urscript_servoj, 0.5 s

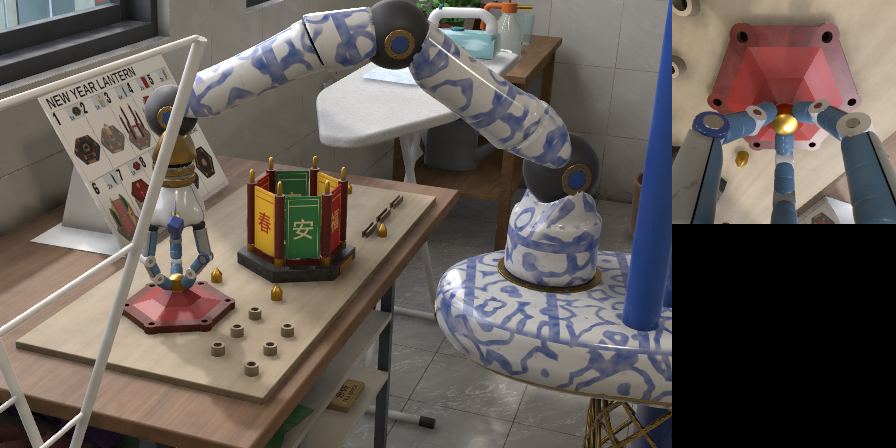R joints -23 47 -11 71 9 63 23, 609 166 66, 0 1 -100, 98 -20 0, 18, tips 0 -16 147, 14 9 147, -16 9 146. Torso joints 465. Base. Camera 187 1442 671, 14 -92 -36, -99 -16 3
servoj([-0.3949, 0.8150, -0.1839, 1.2342, 0.1610, 1.1060, 0.3983])
rq_move(223)
set_thumb([0.000, -0.016, 0.147])
set_index([0.014, 0.009, 0.147])
set_middle([-0.016, 0.009, 0.146])
set_torso([0.465])
set_base([0.000, 0.000, 0.0000])

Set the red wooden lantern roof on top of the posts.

servoj([-0.3754, 0.7403, -0.1908, 1.2036, 0.1480, 1.2095, 0.3842])
rq_move(250)
set_thumb([0.000, -0.002, 0.141])
set_index([-0.003, -0.002, 0.137])
set_middle([0.000, -0.001, 0.137])
